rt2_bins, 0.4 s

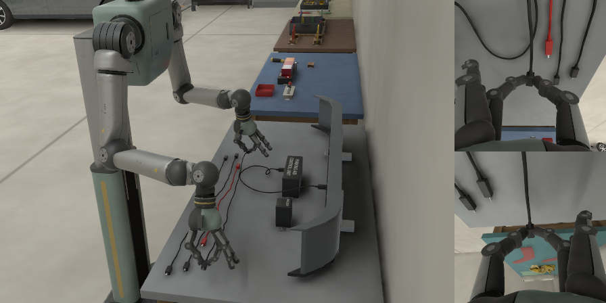R 423 -582 75, 4 -35 -93, 100 5 2, 6, tips 0 -12 143, 23 83 144, 0 12 146, -23 78 145. L 406 147 76, 5 20 -98, -98 18 -2, 6, tips 0 12 143, 23 -87 141, 0 -12 145, -23 -87 141. Base. Camera 754 -1608 896, -22 88 -42, 97 22 -4

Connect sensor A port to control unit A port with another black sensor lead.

0 164 170 148 126 129 196 255 128 128 128 128 128 128 128 128 128 128 128 128 144 117 146 144 117 68 255 128 128 128 128 128 128 128 128 128 128 128 128 128 128 128
